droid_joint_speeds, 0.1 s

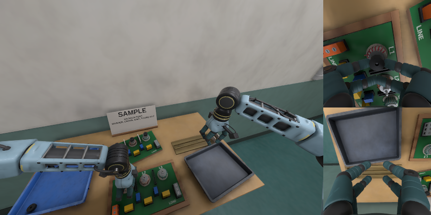R joints 72 73 -64 117 90 -100 -52, 415 -305 176, 0 0 -100, -9 100 0, 24, tips 19 -20 131, 19 20 131, -19 20 131, -19 -21 131. L joints 97 33 -117 122 -98 67 79, 350 87 35, 0 0 -100, 99 -16 0, 18, tips 19 17 107, 19 -17 108, -19 -5 107, -19 4 107. Torso joints 653. Base. Camera 140 -18 590, 80 -15 -58, -19 -98 0

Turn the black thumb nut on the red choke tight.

[0.01, 0.00, 0.00, 0.00, 0.00, -0.01, 0.00, 0.78, 0.000, 0.000, 0.000, 0.000, 0.000, 0.000, 0.000, 0.000, 0.000, 0.000, 0.000, 0.000, 0.10, 0.05, -0.11, 0.16, -0.01, -0.06, -2.04, 0.97, 0.000, 0.000, 0.000, 0.000, 0.000, 0.000, 0.000, 0.000, 0.000, 0.000, 0.000, 0.000, -0.003, 0.000, 0.000, 0.00]
